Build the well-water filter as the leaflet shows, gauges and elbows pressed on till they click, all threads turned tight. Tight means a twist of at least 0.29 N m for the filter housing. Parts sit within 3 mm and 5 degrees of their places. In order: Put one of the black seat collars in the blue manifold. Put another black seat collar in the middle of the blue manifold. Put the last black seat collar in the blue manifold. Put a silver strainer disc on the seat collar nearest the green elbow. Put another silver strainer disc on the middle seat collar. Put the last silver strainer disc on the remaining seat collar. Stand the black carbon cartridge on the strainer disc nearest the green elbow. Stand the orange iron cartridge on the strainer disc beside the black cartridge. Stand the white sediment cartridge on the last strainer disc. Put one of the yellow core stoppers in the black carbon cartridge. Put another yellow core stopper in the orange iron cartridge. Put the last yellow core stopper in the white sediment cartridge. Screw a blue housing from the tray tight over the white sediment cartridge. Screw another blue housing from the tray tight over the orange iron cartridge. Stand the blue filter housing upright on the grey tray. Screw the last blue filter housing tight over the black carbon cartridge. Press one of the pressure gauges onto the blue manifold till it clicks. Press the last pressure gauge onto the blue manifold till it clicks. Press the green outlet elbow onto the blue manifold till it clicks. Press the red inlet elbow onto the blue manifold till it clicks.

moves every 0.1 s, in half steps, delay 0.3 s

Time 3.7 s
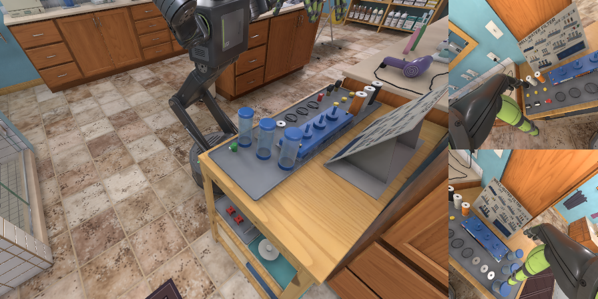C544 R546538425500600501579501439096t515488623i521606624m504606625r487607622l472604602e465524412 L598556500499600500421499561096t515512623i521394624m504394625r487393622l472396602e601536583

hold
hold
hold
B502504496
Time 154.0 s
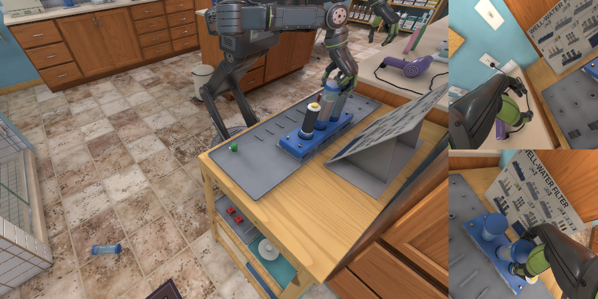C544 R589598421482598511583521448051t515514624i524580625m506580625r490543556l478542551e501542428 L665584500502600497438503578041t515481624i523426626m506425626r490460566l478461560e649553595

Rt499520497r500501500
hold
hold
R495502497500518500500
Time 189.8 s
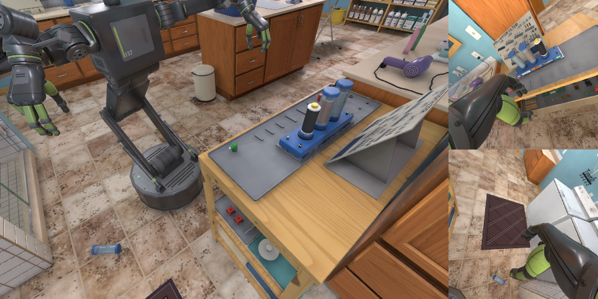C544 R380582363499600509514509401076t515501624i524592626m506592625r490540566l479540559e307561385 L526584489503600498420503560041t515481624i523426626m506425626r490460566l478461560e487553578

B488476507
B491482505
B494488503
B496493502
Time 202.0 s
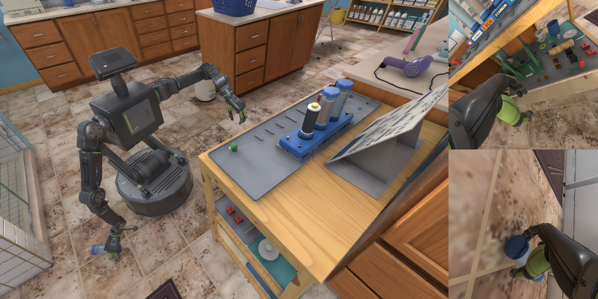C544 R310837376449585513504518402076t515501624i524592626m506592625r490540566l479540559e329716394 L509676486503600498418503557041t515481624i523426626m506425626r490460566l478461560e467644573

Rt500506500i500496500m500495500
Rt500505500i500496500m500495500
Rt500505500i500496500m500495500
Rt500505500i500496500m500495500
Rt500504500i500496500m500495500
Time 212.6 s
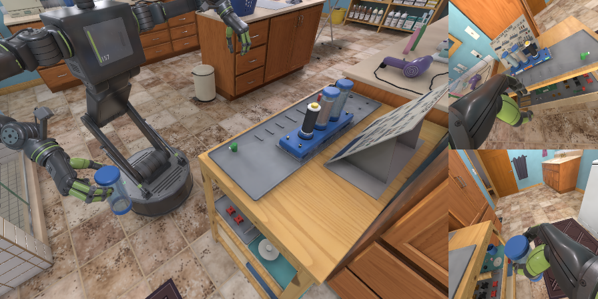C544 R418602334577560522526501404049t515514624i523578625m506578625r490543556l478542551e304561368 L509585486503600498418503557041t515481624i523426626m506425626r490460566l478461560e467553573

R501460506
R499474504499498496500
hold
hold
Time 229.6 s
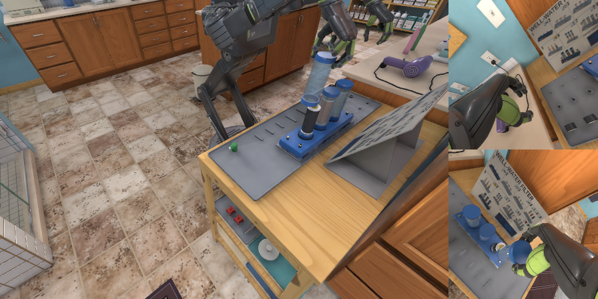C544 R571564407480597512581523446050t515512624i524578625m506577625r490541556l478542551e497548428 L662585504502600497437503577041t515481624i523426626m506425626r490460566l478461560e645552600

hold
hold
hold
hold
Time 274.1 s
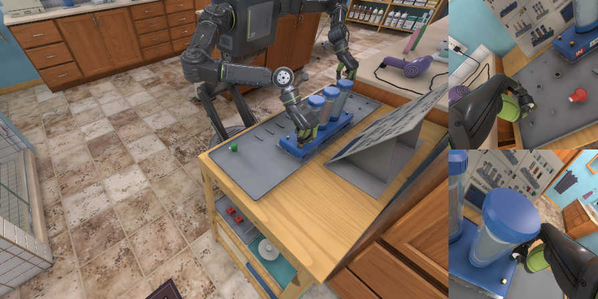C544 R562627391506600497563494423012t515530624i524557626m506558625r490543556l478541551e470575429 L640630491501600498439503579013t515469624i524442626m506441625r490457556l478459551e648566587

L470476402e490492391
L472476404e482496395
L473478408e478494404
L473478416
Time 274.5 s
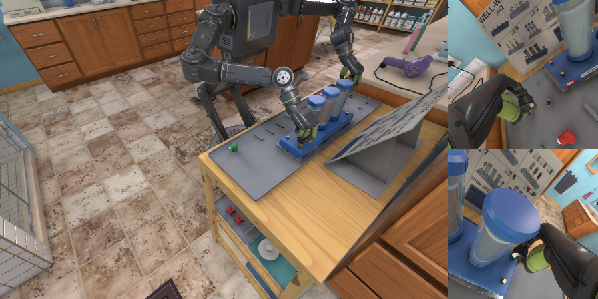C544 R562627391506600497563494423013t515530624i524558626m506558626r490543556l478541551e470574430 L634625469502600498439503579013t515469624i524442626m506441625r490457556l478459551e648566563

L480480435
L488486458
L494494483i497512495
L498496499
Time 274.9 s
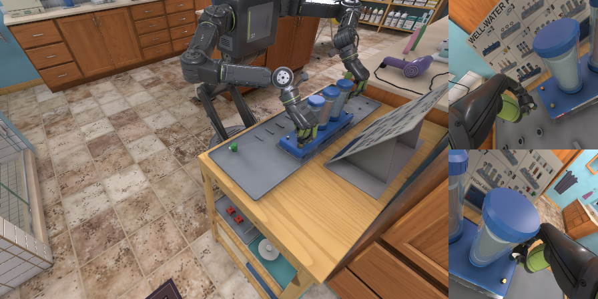C544 R562627391506600497563494423013t515530624i524558626m506558626r490543556l478541551e469575429 L629622451502600498439503579013t515469624i524442626m506441625r490457556l478459551e642564545

hold
hold
hold
hold
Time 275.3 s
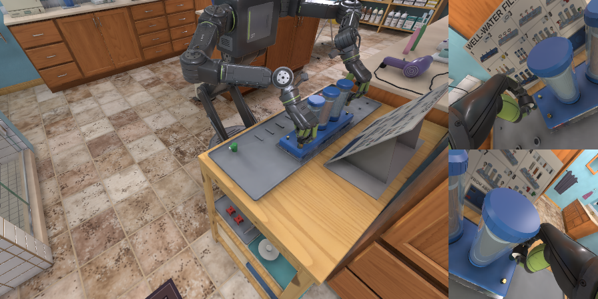C544 R562627391506600497563493423013t515530624i524558626m506558626r490543556l478541551e469575430 L629621450502600497439503579013t515470624i523442626m506441625r490457556l478459551e641565542

hold
hold
Rt501518494m499488494
L501496506
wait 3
Rt500509498i499494498m500494497 L499500486500498502500
R499488504500502500500t500501500i500499500m500499500 L497502470499496504500
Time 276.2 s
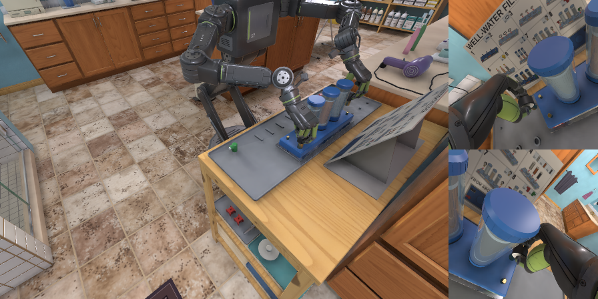C544 R562627391506600497563493423013t515530624i524558626m506558626r490543556l478541551e469575430 L629621450502600497439503579013t515470624i523442626m506441625r490457556l478459551e641565542

Rt500498500i500502500m500502500 L494502467499496504500
Rt500496500i500504500m500504500 L495502472499496502500
R499492502t500490500i501513500m500512499r500499502l500499501 L498504484
R499490502t500489500i499516499m500516499r500497503l500499504 L501508496
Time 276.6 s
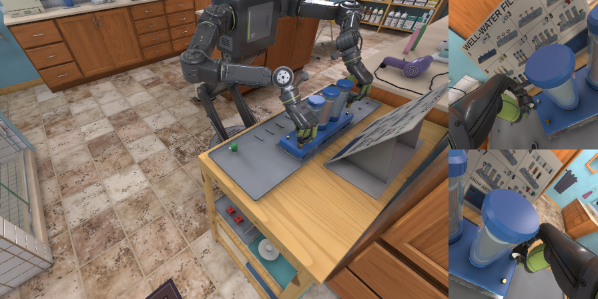C544 R562626391506600497563494422016t515529624i524560626m506560627r490543556l478541551e469575429 L628622444499600497437502577013t515470624i523442626m506441625r490457556l478459551e639566537

R496472501t500494500i499511499m500511499r500498506l500499503 L502514501500500500500
R486456503i499504499m500504500r500499504l501499505 L500516502
R450466508498494499500r500500503l501499504e447478511 L499510502
R415488515498490499500i500499500m500499500r500500502l501499504e413480524
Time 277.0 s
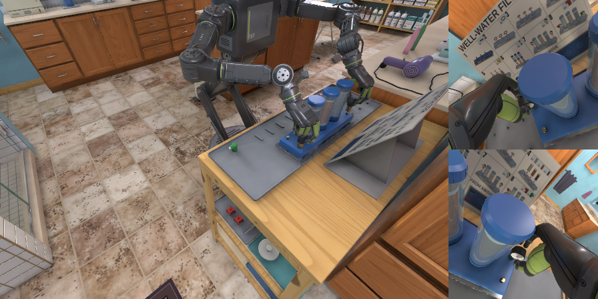C544 R561623391506600497563494422041t515519624i524575625m506575625r490540560l478540554e469574429 L628624442499600497436502577013t515470624i523442626m506441625r490457556l478459551e637567535

R397508517498490499500r500500502l500500502e399486535
R396524520498490499500r500500502e403490542
R399526517498488499500r500500502e409482547
R401528516498488499500
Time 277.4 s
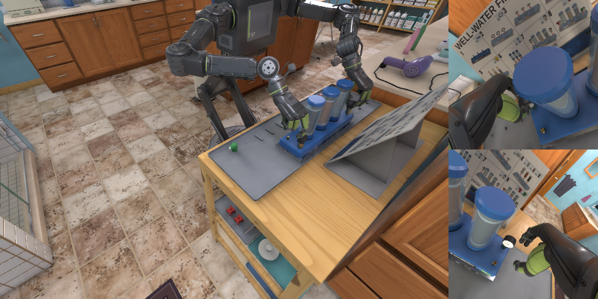C544 R545620393507600495567491426041t515519624i524574625m506575625r490540564l479539559e452570434 L628626442499600497436502577013t515470624i523442626m506441625r490457556l478459551e637568535

R399528517498490499500
R399528517497490497500
R401528516499490496500
R409524516500490498500
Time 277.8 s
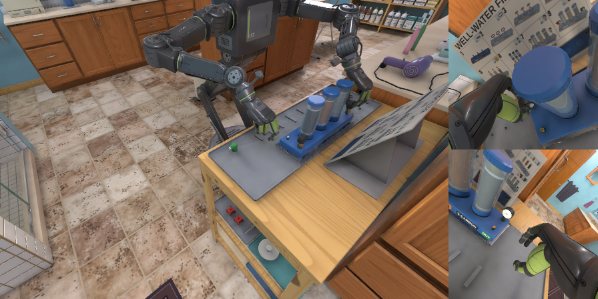C544 R520627397509599492573488433041t515519624i524574625m506574625r490540565l479539559e433565446 L628626442499600497436502577013t515470624i523442625m506442625r490457556l478459551e637568535

R431518511498492500500 L501498504
R454512507498496500500
R477506506
Lt502479493i499511496
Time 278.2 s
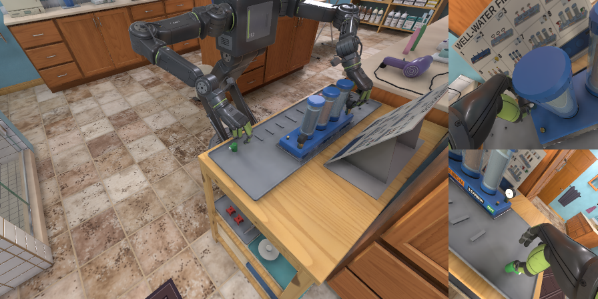C544 R504632399511599492577486438041t515519624i524574625m506574625r490540565l479539559e422559457 L628626442499600497436502577013t515470624i523442625m506442625r490457556l478459551e637568535

hold
hold
hold
hold
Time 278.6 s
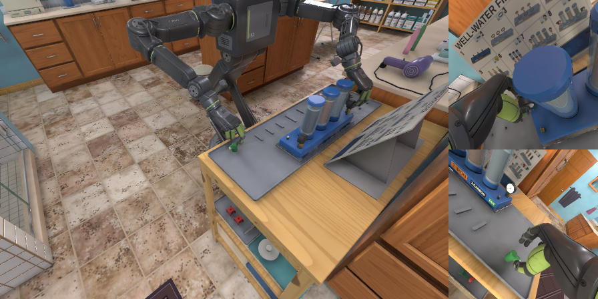C544 R501633400511599492578486438041t515519624i524574625m506574625r490540565l479539559e421558458 L628626442499600497436502577013t514470624i524443625m506441625r490457556l478459551e637568535

hold
R503496505
hold
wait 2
R501516506500498500500t500505500i500495500m500495500
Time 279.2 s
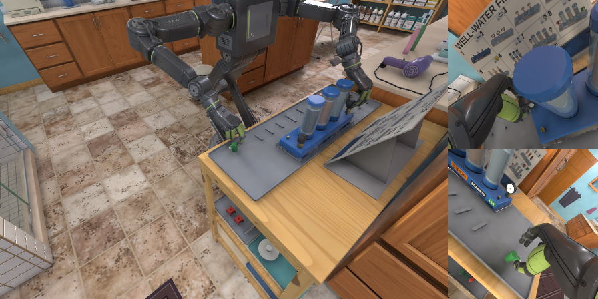C544 R501633400511599492578486438041t515519624i524574625m506574625r490540565l479539559e421558458 L628626442499600497436502577013t514470624i524443625m506441625r490457556l478459551e637568535

R504534507
R503538505t500505500i500495500m500495500
R501534506498500500500t500504500i500495500m500495500
R501524504t500504500i500496500m500495500
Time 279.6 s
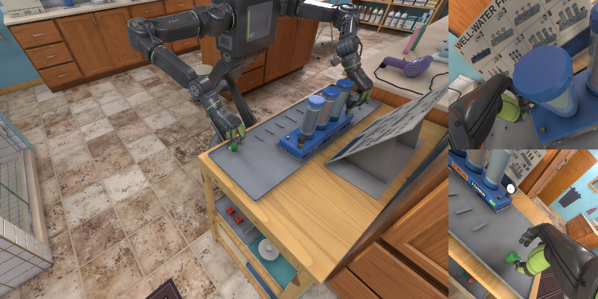C544 R501636400511599492578486439035t515521624i524571625m506572625r490540565l479539559e422559457 L628626442499600497436502577013t514470624i524443625m506441625r490457556l478459551e637568535

R501514504t500504500i500495500m500495500
Rt500504500i500495500m500495500
Rt500504500i500495500m500495500
Rt500504500i500495500m500495500
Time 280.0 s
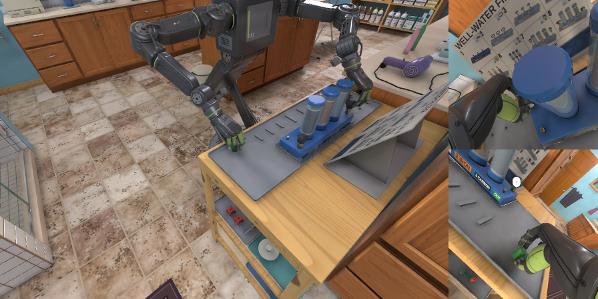C544 R502643401511599492578486439023t515527624i524565625m506565625r490540565l479539559e424560455 L628626442499600497436502577013t514470624i524443625m506441625r490457556l478459551e637568535

Rt500499500i500495500m500499500 Lt504479493i497511496
Rt500502499i500499499m500498499
Rt501510498i499498499m500495498
Rt501516496i499496498m500493497r500500497l501500497 Lt503476491i497513495m500509496
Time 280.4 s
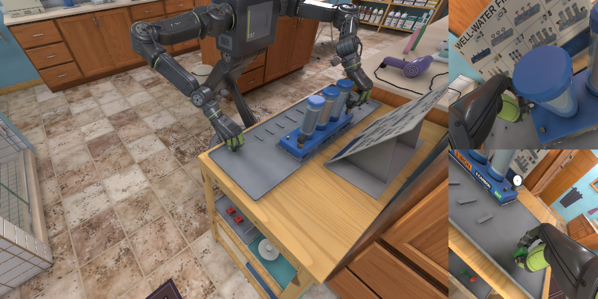C544 R502643401511599491578486439016t515529625i524560626m506561626r490540565l479539559e424560455 L628626442499600497436502577013t514470624i524443625m506441625r490457556l478459551e637568535

R500498502i499495498 L500504502t504472489i497515494m500511495
Ri499493498m499492497r500500497 L500510502i497516494
Rr500500497l500500498 L499516502m499512495
Rl500500498 L499518504t503472489
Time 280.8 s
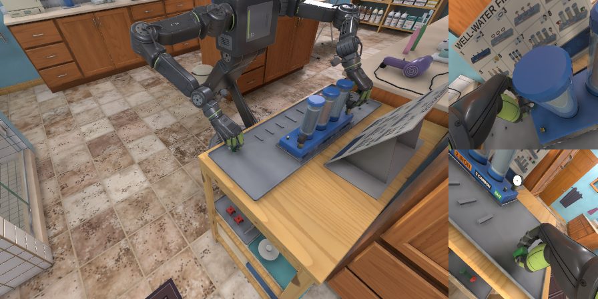C544 R502643401511599491578486439014t515531624i524559625m507560626r491540563l479539557e424560455 L628627442499600497436502577013t515469624i523442626m507441625r490457556l478459551e637568535

Ri499494498m500493497r500500497l500501498 L499520504
L501526504
Rt501514496r499501497l500501498 L501526504
Lm499512494
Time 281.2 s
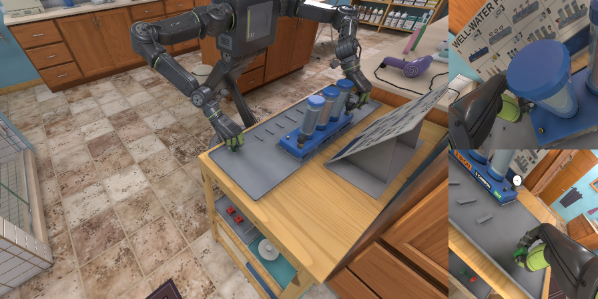C544 R502643401511599491578486439014t515530624i524559625m506560626r491540560l479539555e424560455 L628628442499600496436502577012t515469624i522442626m506442625r490457556l478459551e637570535

hold
Rr500501499l500501498
R504494501 L499522506t503474490i499515494
R509478502 L501512506t503476491i499514494m499511495
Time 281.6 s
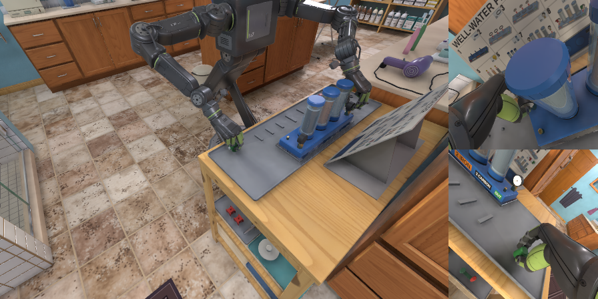C544 R501643401511599491578486439014t515530624i524559625m506560625r490541557l478541552e424561455 L628629441500600496436503577012t515469624i522442626m506442625r490457556l478459551e637570535

R521460501t501515495r500501499 L501502506
R553460505 L499492506t502478492i497512495m500510496e502486500
R586466508 L499486506
R601468508 L499486504t502479493m500510495
R601468510 L499486504t502480493
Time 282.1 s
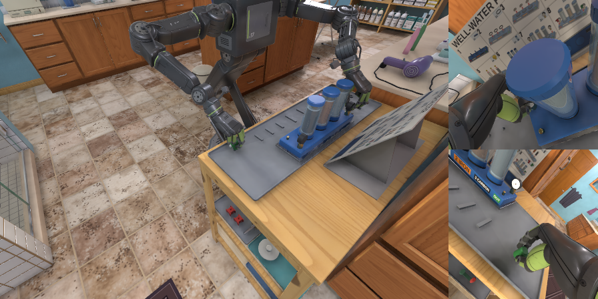C544 R507637401511599491578486439014t515531624i524559625m506560626r490542556l478542551e424561454 L628628442499600497436502577013t515469624i524442626m506441625r490457556l478459551e637569535

R602470512e562526450
R602470512498502500500e573518447
R599472510e577522452 Lt501481494
R593478510e574524459 Li498513496
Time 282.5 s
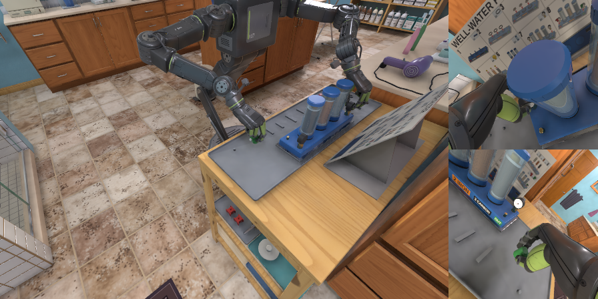C544 R527632402511599492578486439014t515531624i524559625m506560626r490542556l478542551e436567444 L628628442499600498436501577013t515469624i523441626m507441625r490457556l478459551e637568535

R570488509
R547492507
R523494502
hold
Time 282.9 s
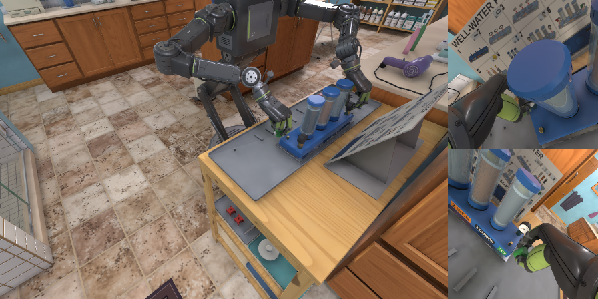C544 R548628403511599492577486438014t515531624i524559625m506560626r490542556l478542551e451572435 L628628442499600498436501577013t515469624i523441626m507441625r490457556l478459551e637568535

R499496504
hold
hold
hold
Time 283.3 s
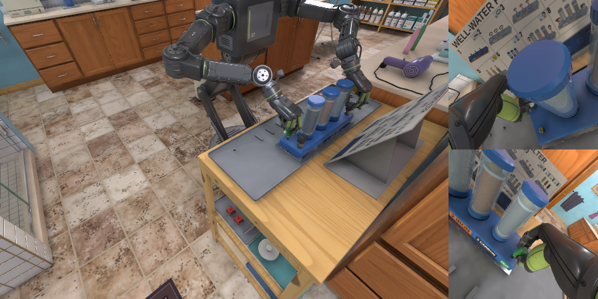C544 R553627403511599491577486438014t515531624i524559625m506560626r490542556l478542551e454572434 L628628442499600497436501577013t515469624i524441626m507441625r490457556l478459551e637568535

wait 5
R501500504500498502500 Lt500490498i499507498m499506498
R503504503501496504500t500514496r500501500 L501488504500502500500t500499500i500501500m500501500
R502506501499498504500 L501488504t500502500i500498500m500498500
R500508502 L501488504t500504499i499496499m500496499
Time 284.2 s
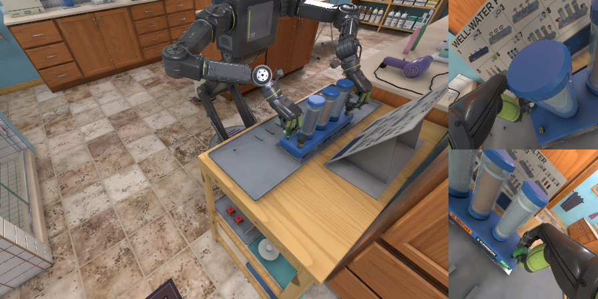C544 R553628403510599492578487439014t515531624i524559625m506560626r490542556l478542551e454572434 L628628442499600498436501577014t515469625i524440627m506440626r490457556l478459551e637568535

R501512504 L499490502t500510499i500488499m500490499r500501502l500501501
R500514502 L499490502t500512499i500484498m500486499r500500504l500502505
R500508502 L499472504t500507500i500490499m500490500r500501504
L499456513498502500500m500496500r500503504
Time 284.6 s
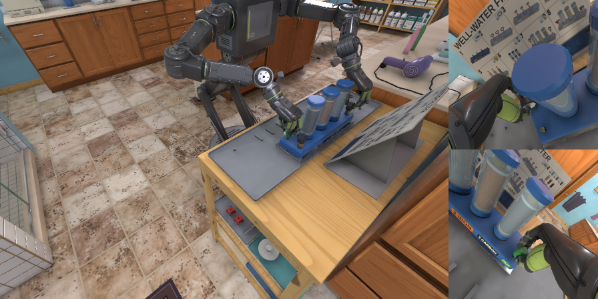C544 R553630404508599492579488439014t515531624i524559625m506560626r490543556l478542551e455573433 L628626442499600497437501577024t515474624i523435626m507435625r490457556l478459551e637567535

L489462548497508497500i500501500r500502504l501500502
L480482585497512495500r500501505
L475510601495514495500r500499503l501500502
L474530601495514495500r500500502e528514582
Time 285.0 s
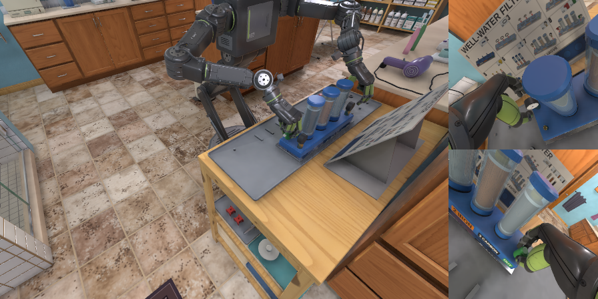C544 R553631403509599492579488439014t515531624i524559625m506560626r490543556l478542551e456574433 L627619446500600496439503579041t515481624i523425625m507425625r490460562l478461556e640564539

L471538600495514497500r500500501l500500502e522518581
L473538597495516497500l500500502e516520583
L474538595495514497500e512518582
L476534588495512497500e507518577
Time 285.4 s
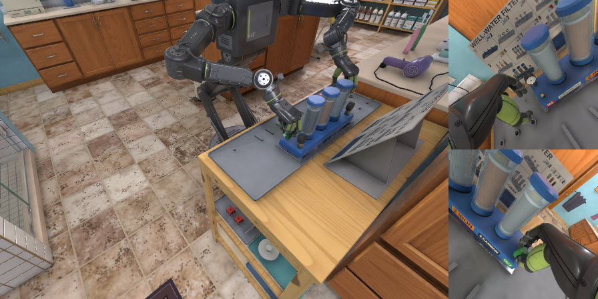C544 R553631403509599492579488439014t515531624i524559625m506560626r490543556l478542551e456574433 L621624468504600492448509585041t515481624i524425625m507425625r490460566l479461558e646567558

L480526569497510497500
L487516547500508498500
L494508524500504500500
hold
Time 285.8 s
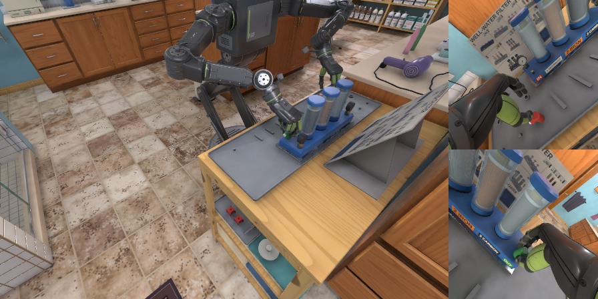C544 R553631404508599491579488439014t515531624i524559625m506560626r490543556l478542551e456574433 L616632486506599487456514589041t515481624i524425625m507425625r490460566l479461559e648571574

hold
hold
hold
hold
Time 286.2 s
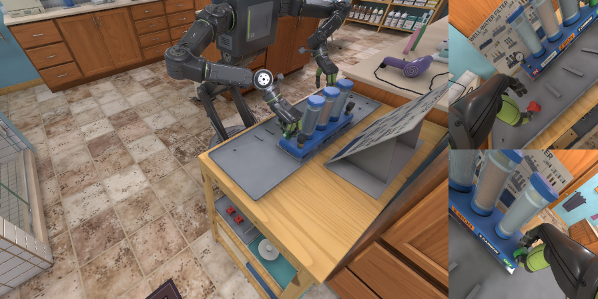C544 R553631403508599492579488439014t515531624i524559625m506560626r490543556l478542551e456574433 L615633489505599487458514590041t515481624i524425625m507425625r490460566l479461560e648572577

hold
hold
L500498500
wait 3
R499500502t502520494i498491497m500490496
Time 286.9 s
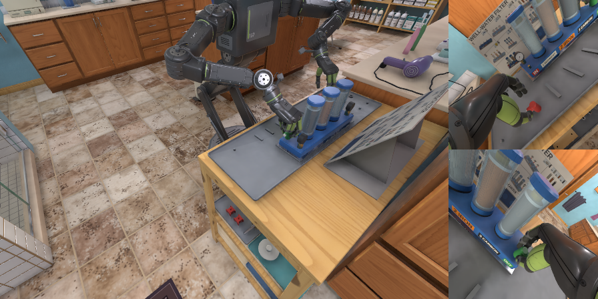C544 R553631403508599492579488439014t515531624i524559625m506560626r490543556l478542551e456574433 L615633488505599487458514590041t515481624i524425625m507425625r490460566l479461560e648571577

R498502500t503524492i498489496m499488495
R500502500t503524491m499487494
R500500502i498488496
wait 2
L498518500t500496500i500504500m500505500
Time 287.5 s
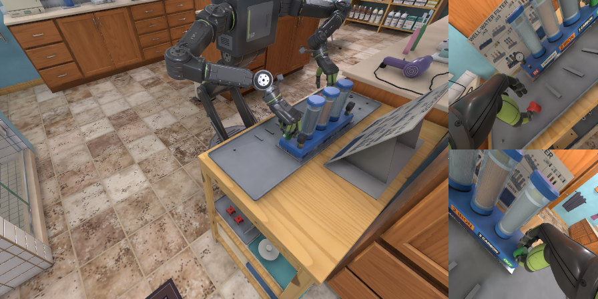C544 R553632403508599492579488439013t515531624i524559625m506560626r490543556l478542551e456574433 L615633488505599487458514590041t515481624i524425625m507425625r490460566l479461560e648571577

L500538498500500498500
L500544498t500496500i500504500m500505500
L500540500t500496500i500504500m500505500
L500528500i500504500m500505500
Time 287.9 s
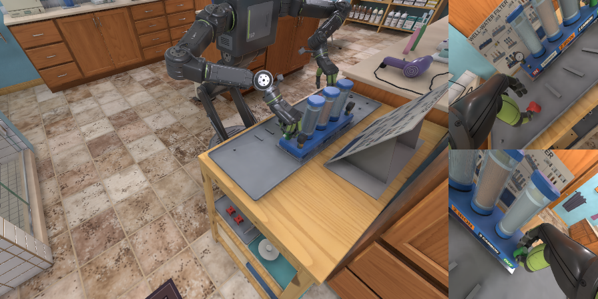C544 R553632403508599492579488439013t515531624i524559625m506560626r490543556l478542551e456574433 L615636488506599487458514590036t515479624i524428625m507428625r490460566l479461560e647574576

L500514500t500497500i500504500m500505500
L500504502t500496500i500504500m500505500
Li500504500m500505500
Lt500496500i500504500m500505500
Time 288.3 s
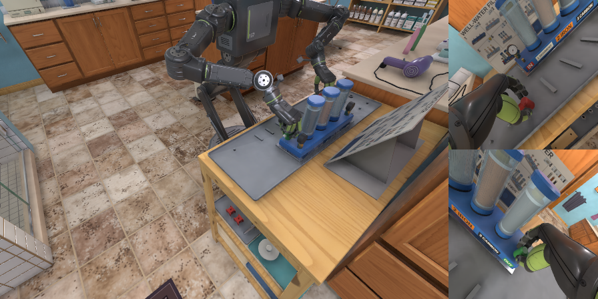C544 R553632403508599492579488439013t515531624i524559625m506560626r490543556l478542551e456574433 L615644488506599487458514590026t515475624i524433625m507434625r490460566l479461560e647578575

Lt500496500i500504500m500505500
Lt500501500i500504500m499500500
Li500502500m500500499
L499500502t500492498i500502499m500504498r500500499l500500499
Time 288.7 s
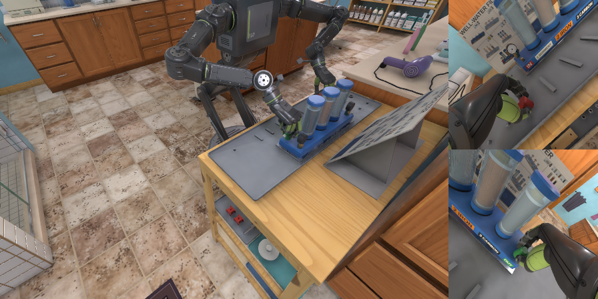C544 R553632403508599492579488439013t515531624i524559625m506560626r490543556l478542551e456574433 L615644488506599487458514590018t516471624i524438625m507440626r490460566l479461560e647578575

R500502502 Lt501485496i499504498m500507497r500500497l500500497
R500506502 Lt501488497l501500497
R499510502 Lt501488497i499506498m499507497r500500497
R499516502 Lr500500497l501499498
